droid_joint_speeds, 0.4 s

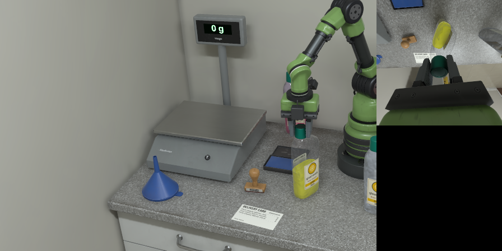R joints -12 16 118 -14 54 -55, 250 52 218, 0 0 -100, -79 61 0, 32. Camera 895 1285 1010, -23 -85 -47, -94 32 -12

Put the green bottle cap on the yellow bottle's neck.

[0.00, 0.01, -0.01, 0.00, 0.01, 2.04, 0.76]
